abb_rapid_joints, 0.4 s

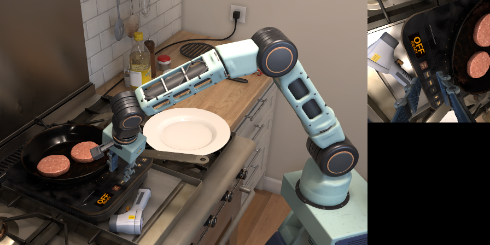R joints 8 28 2 86 -27 62 -34, 574 -168 1069, 5 -39 -92, 63 -70 33, 37. Torso joints 368. Camera 704 828 1878, -25 -80 -55, -96 29 1
MoveAbsJ [7.5,28.5,1.7,86.5,-26.9,62.3,-33.5], vmax, fine, tool0;
g_MoveTo 36.6;
Set_torso [368.3];

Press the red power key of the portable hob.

MoveAbsJ [6.3,29.3,1.2,88.3,-28.9,60.4,-31.9], vmax, fine, tool0;
